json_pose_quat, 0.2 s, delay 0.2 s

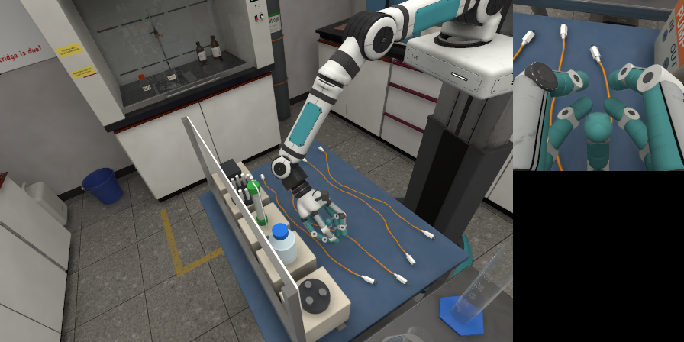R 599 308 92, -32 74 -60, 73 -21 -65, 26, tips 0 -28 146, 27 -9 147, 8 11 146, 12 -17 93, -14 -4 147. Base. Camera 799 718 775, -4 -75 -66, -96 20 -18
{"arm": {"position": [0.599, 0.308, 0.092], "rotation": [0.445, -0.776, -0.444, -0.050], "gripper": 0.026, "thumb": [0.000, -0.028, 0.146], "index": [0.027, -0.009, 0.147], "middle": [0.008, 0.011, 0.146], "ring": [0.012, -0.017, 0.093], "little": [-0.014, -0.004, 0.147]}, "base": [0.000, 0.000, 0.000]}

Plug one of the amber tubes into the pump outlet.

{"arm": {"position": [0.592, 0.310, 0.092], "rotation": [0.445, -0.776, -0.444, -0.049], "little": [-0.013, -0.004, 0.147]}}
